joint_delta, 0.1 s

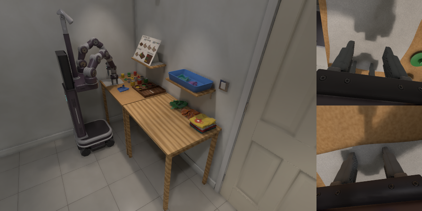R joints -39 48 22 78 5 30 -55, 410 110 13, 0 5 -100, -100 0 0, 51. L joints 7 17 35 99 0 30 -97, 412 230 103, -1 -1 -100, 100 0 -1, 58. Torso joints 658. Base. Camera -306 -2020 951, 48 72 -50, 84 -54 2

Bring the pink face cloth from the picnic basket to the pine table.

R501500503502504491495501 L500500500500500501500500 B500500500
